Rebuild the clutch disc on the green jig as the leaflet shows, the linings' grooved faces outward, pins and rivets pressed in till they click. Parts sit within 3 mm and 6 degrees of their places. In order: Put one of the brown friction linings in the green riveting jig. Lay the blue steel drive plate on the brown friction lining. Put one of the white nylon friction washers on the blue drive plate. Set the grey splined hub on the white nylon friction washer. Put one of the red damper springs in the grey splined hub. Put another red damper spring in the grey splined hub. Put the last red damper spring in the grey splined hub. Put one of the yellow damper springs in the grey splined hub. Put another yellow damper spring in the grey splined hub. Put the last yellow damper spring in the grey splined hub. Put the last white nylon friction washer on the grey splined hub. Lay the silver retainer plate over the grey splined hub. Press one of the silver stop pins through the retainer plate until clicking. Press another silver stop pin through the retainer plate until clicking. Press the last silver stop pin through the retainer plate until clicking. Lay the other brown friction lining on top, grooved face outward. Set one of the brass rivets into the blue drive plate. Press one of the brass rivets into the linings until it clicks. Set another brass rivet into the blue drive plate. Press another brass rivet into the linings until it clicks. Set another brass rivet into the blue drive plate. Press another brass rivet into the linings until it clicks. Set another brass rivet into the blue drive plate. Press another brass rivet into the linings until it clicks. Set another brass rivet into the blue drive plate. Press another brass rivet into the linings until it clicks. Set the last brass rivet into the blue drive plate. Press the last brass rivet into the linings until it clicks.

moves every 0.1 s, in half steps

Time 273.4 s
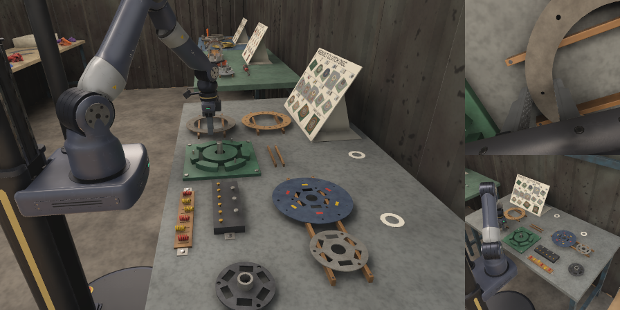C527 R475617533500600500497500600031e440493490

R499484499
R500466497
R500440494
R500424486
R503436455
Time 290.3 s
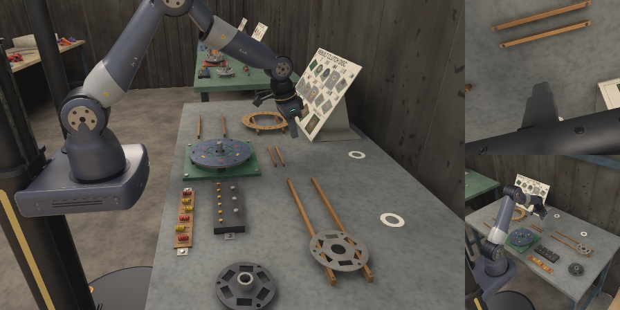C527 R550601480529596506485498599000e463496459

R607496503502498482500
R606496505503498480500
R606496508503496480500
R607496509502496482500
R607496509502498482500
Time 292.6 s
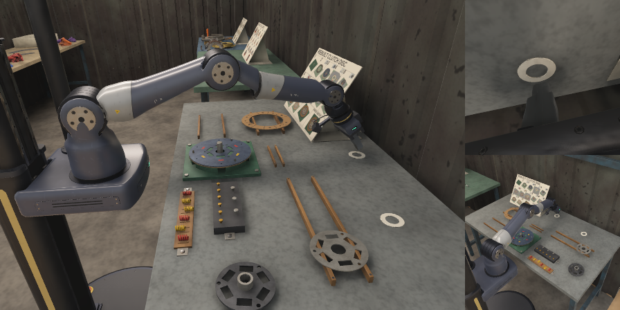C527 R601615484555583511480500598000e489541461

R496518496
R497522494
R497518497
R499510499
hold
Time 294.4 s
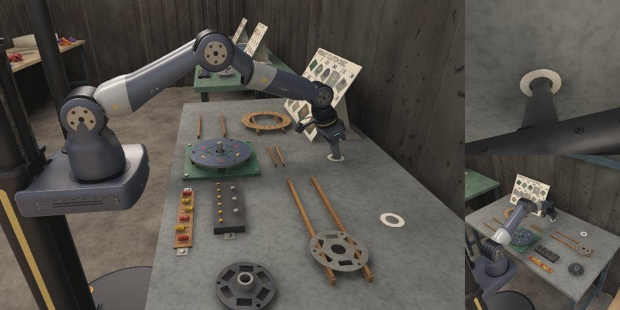C527 R581620479536593506481501598000e485527460

R429508483496500524500
R439506484497500520500
R452506488499500516500
R470506493499500510500
R484506496
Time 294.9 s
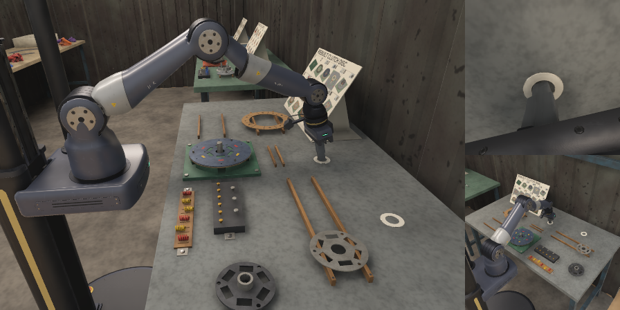C527 R569621476522597504481500598000e482522459

R492506497
hold
hold
R496490499500500503540
R494480497500502506540
R499474499500506511540
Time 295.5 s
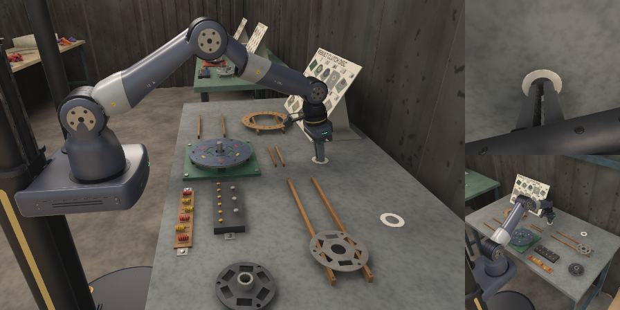C527 R567619476519598504481500598012e482521459

R497478500498508518540
R497486500497510523540
R497492500497512523534
R499496499497508517500
R499498499497506511500
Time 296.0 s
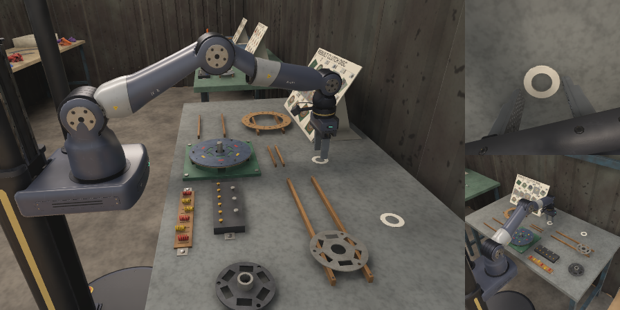C527 R567616476503600501490499599053e486531460

hold
R497498500
hold
hold
R497514497
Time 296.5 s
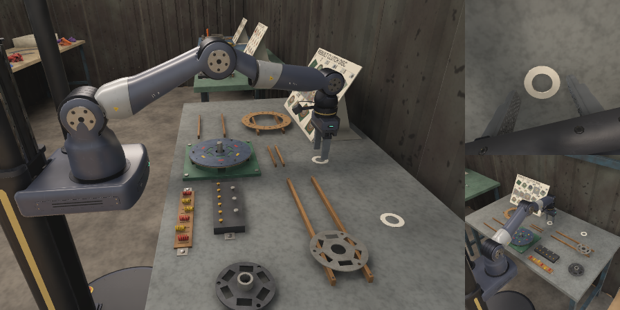C527 R567616476499600500492500600064e487534460

R496526496
R497530497
R499522499
R499512499
hold
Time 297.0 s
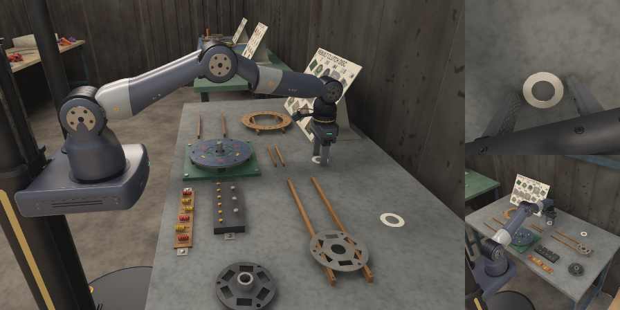C527 R567621476499600500492500600064e488536460

hold
R499506499501500501481
hold
hold
hold
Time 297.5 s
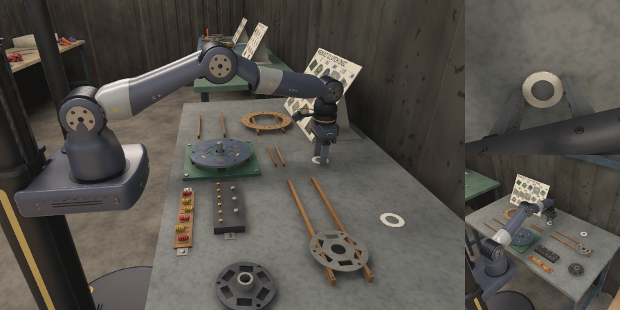C527 R567621476499600500492500600051e488536460

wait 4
R496488501
R496468501
R497434500
R492414497
R462422498
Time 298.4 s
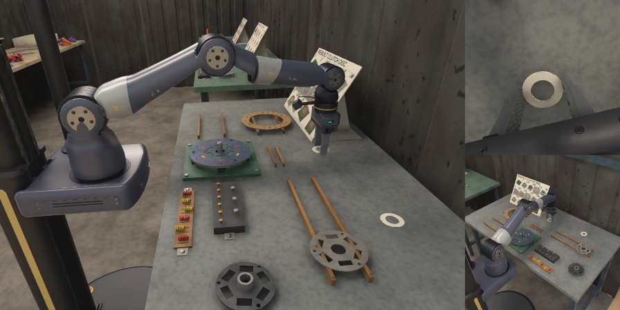C527 R566609476499600500492500600051e486530459

R428444501
R405470504
R394490504
R390498502
R390498502
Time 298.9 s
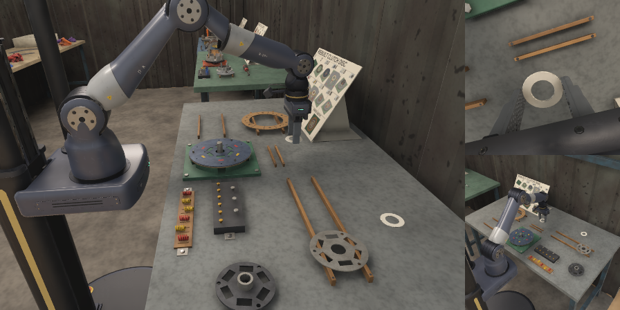C527 R542602477500600500492500600051e469502459

R391500504
R391500504
R390500502
R391500501
R391498501
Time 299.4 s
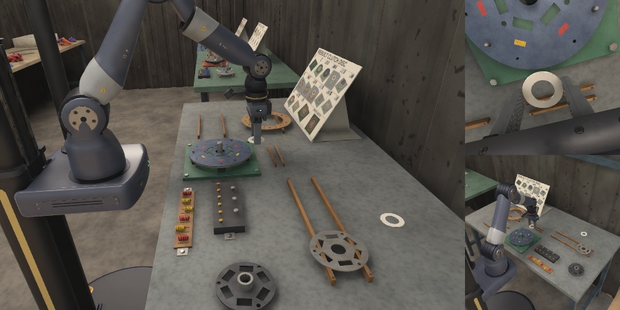C527 R512602478499600500492500600051e451487458

R394498504
R397500504
R407500502
R434506501
R460512500
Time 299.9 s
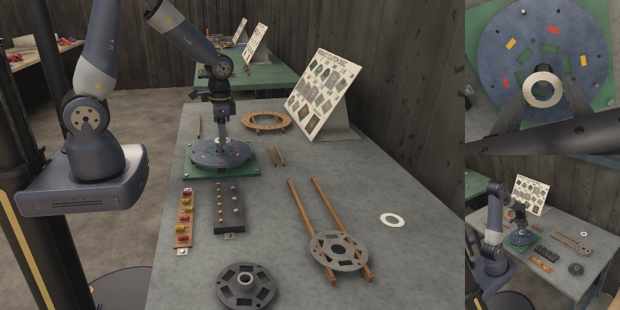C527 R487602479499600500491500600051e437479457

R483508500
hold
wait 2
R499500499
hold
R499504499
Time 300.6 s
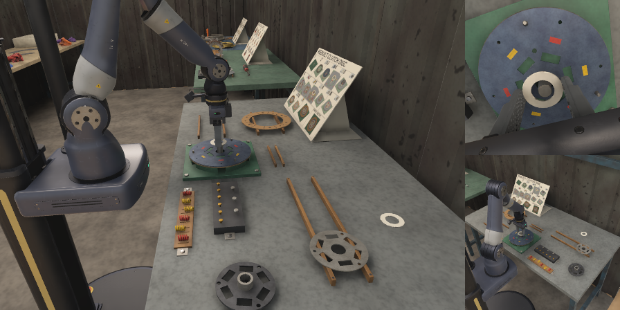C527 R485604479499600500491500600051e436479457

R500514500
R499524501
R499532501
R500530500
R500524500
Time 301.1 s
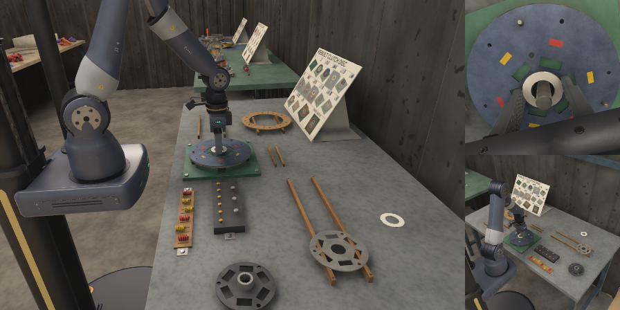C527 R485611480499600500491500600051e441481460

R499514499
hold
hold
R501502499500502500500
R503502500
hold
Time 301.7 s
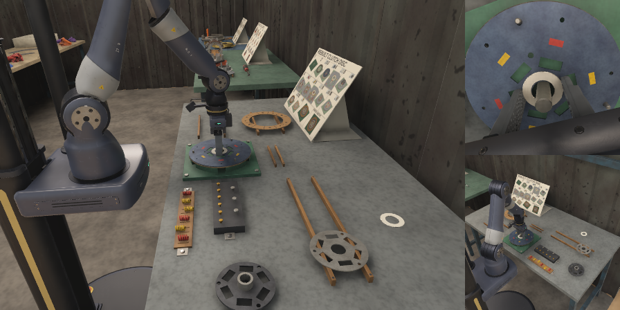C527 R485612480499600500492500600051e443482461

R501502499500500500510
R501502499500500500507
hold
hold
R499500499
R499486499
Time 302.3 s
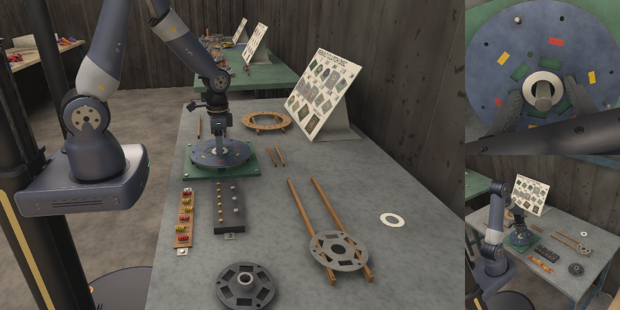C527 R485612480499600500492500600058e443482461

R500468494
R503454475500498500500
R505450451500494500500
R507468422500492500500
R512490404500490500484
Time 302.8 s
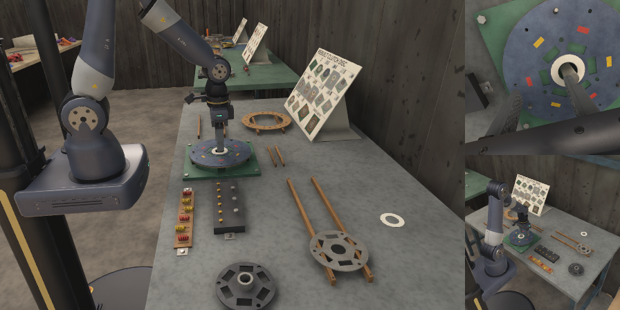C527 R487602467499600500487500599058e435478453

R512500395500490500500
R512500393500490500500
R513500394500490500500
R513500394499490499500
R513500394497490500500
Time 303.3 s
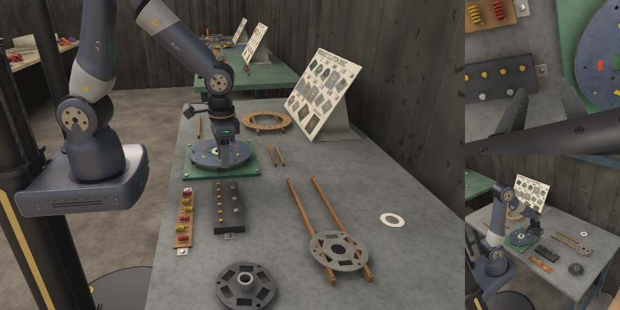C527 R491602441499600501479499598042e437477442

R513500394497488500500
R513500394499488499500
R512500395499490499500
R515500393497490500500
R515500393499490501500
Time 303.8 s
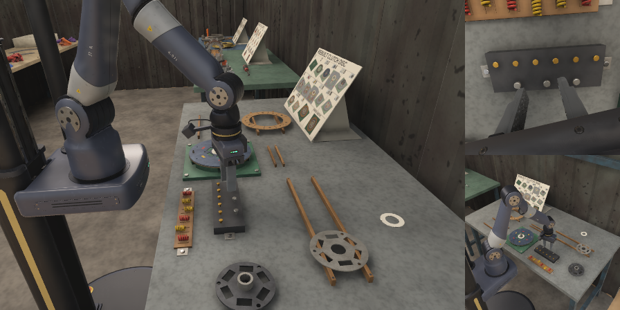C527 R495602409499600500468500595042e440480430

R513500394500490500500
R513500394499490499500
R513500394497490500500
R513500394497490500500
R513498394499490499500
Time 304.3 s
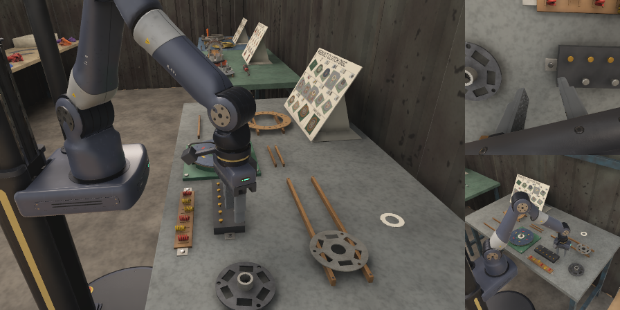C527 R498602380499600500459500591042e445486416

R513498397500490500500
R513500397499490501500
R513504400497490500500
R510520414499490499500
R509540432499492499500
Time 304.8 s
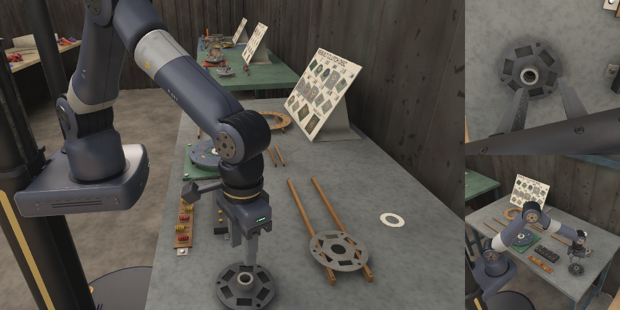C527 R502604356499600500451499587042e449496401

R504546462
R500536489
R499520501
hold
hold
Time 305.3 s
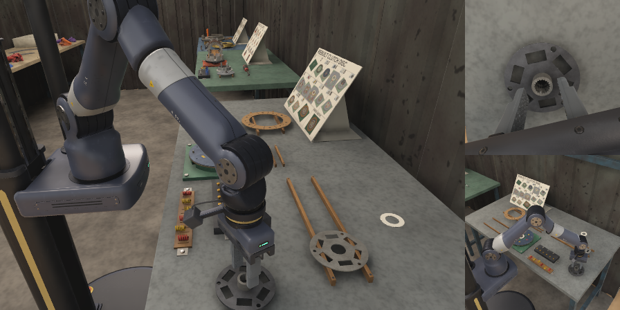C527 R502612351499600500450500587042e452501397

hold
hold
hold
R500500503
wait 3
R496512499
R494524497
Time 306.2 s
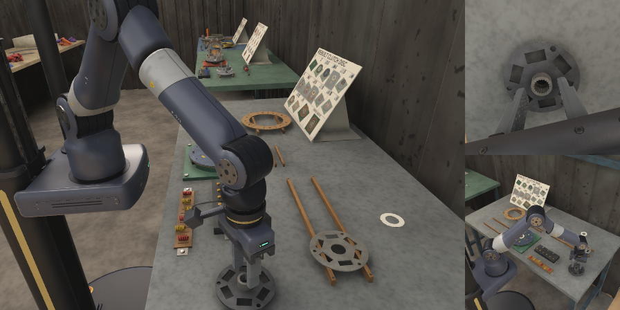C527 R502613351500600499450500587042e453502396

R496526499
R499520499
R499512501
hold
R499498501
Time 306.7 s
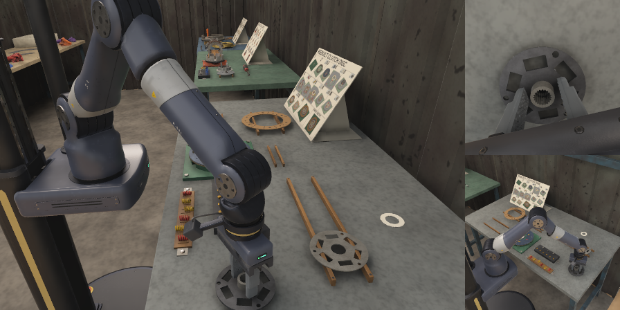C527 R502618351499600500450500587042e454504395

R500498500500500500479
hold
hold
hold
hold
hold
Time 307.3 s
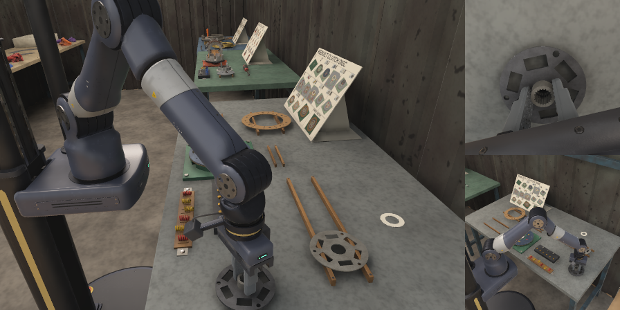C527 R502618350499600500450500587029e454504395

R499482501
R499462501
R497432503
R496412510
R493422541500498500500
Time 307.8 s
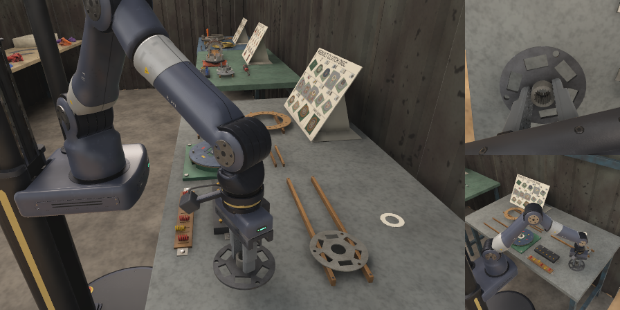C527 R501603352500600499450500587029e450498399

R490450575
R487474598500496500500
R485490605
R484498606500496500500
R485498605501496501500
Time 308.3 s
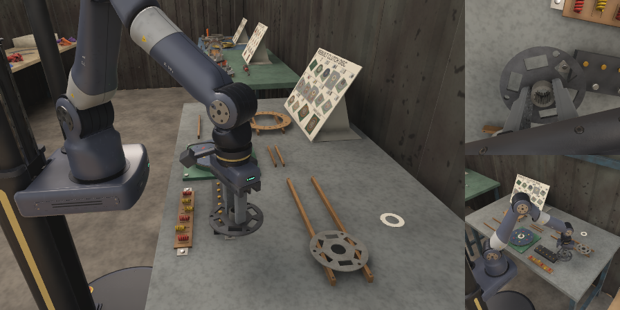C527 R498599379499600499447501585029e444486414

R484498606501496501500
R484498606501496499500
R485498605501496499500
R485498607501496501500
R485498607501496501500
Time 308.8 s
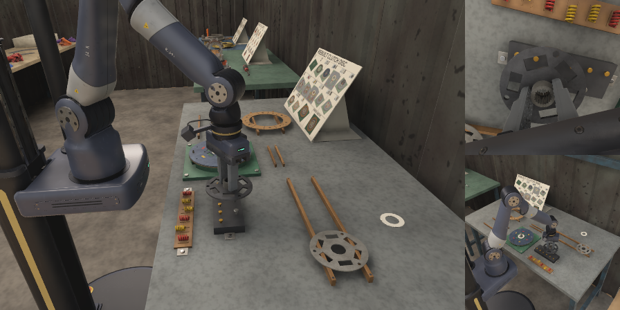C527 R494599409499600499444500583029e439480428

R485498605501496499500
R485498605501496499500
R485496605501496501500
R485496607501496501500
R485498605
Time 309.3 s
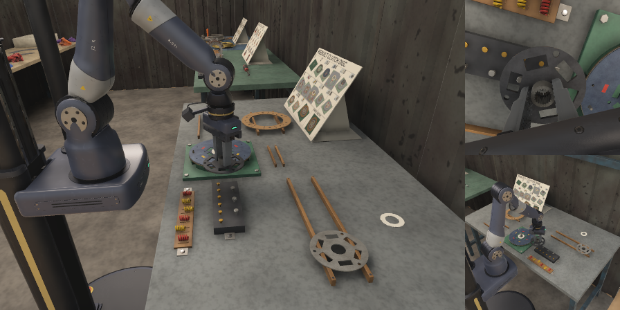C527 R490598435499600499441500581029e434476440

R487498603501496499500
R487498606
R487498606501496501500
R487498606501496501500
R487498600503496500500
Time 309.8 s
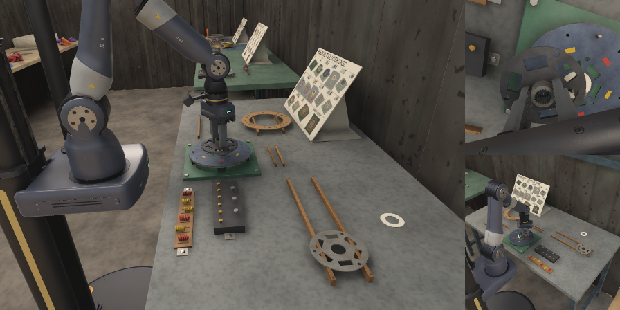C527 R486599467499600499438500578029e432476450

R490498589503496500500
R494504565
R497510537500498500500
R500508517
hold
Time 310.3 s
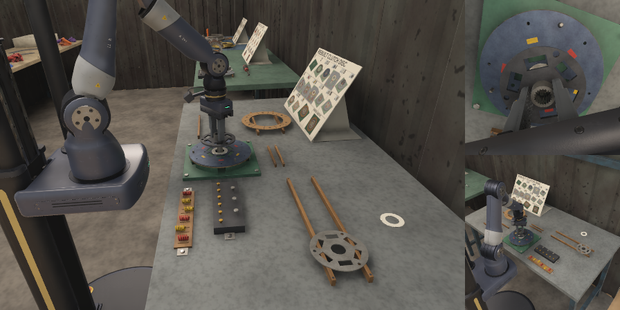C527 R485601480499600499436500577029e434478457

hold
hold
hold
hold
R499498496
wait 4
R500500497
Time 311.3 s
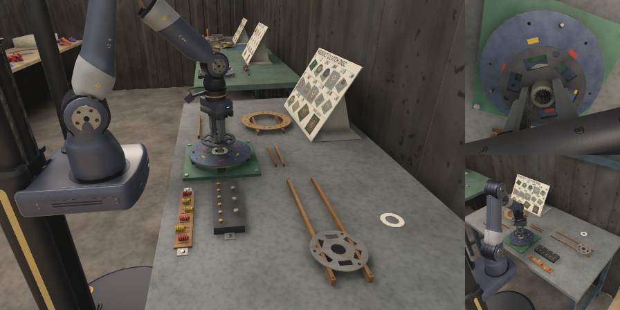C527 R485601479499600499436500577029e434478457

R500504497
R499508499
R499498499
hold
hold
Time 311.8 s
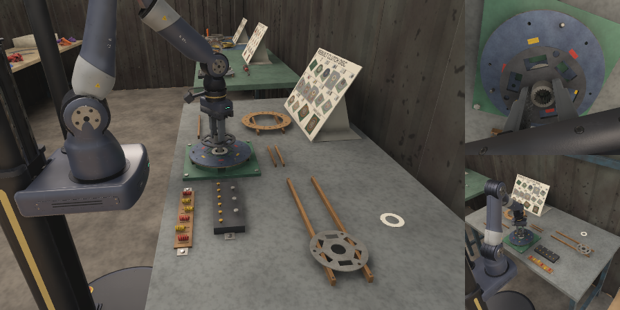C527 R485601479499600499436500577029e434478457

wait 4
R503496500501502499500
R506496500
R506496500501500499500
hold
R499500499
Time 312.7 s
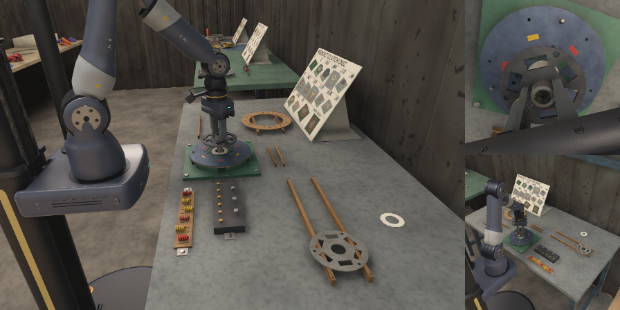C527 R486601480500600500437500577029e434478457

R499506499
R499508499
R499508499
R499508499
R499510499
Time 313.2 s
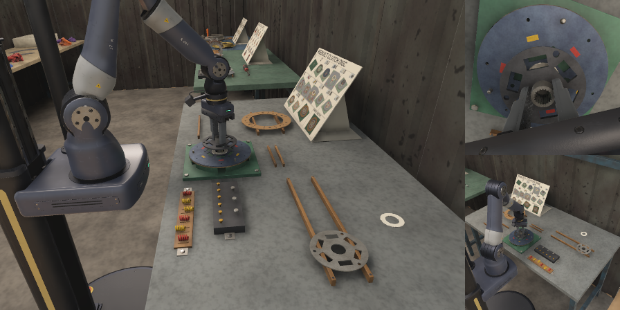C527 R486603480500600500437500577029e436479457

R500508497
R500508497
R499508499
R500508500
R500508500
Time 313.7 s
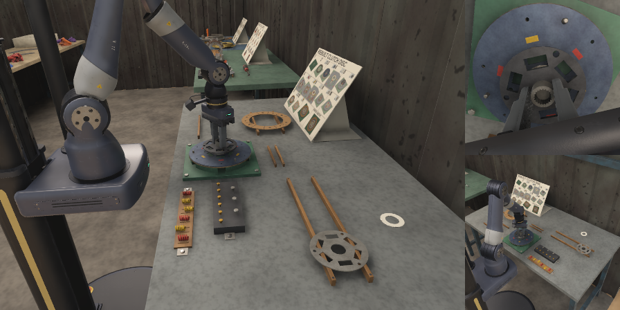C527 R486606479500600500437500577029e438480459

R499508499
R499508499
R499510499
R500510497
R499498499
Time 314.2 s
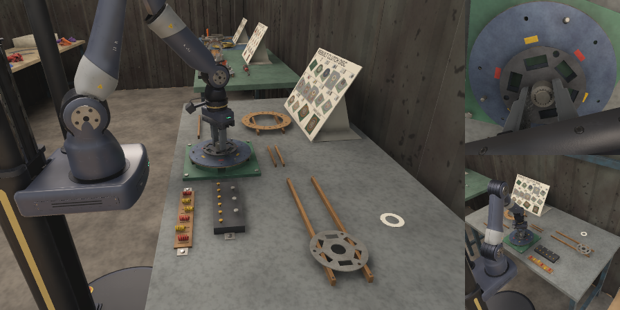C527 R486608480501600500437500577029e440481459

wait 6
R501500499
hold
R500502497
hold
hold
R500504500
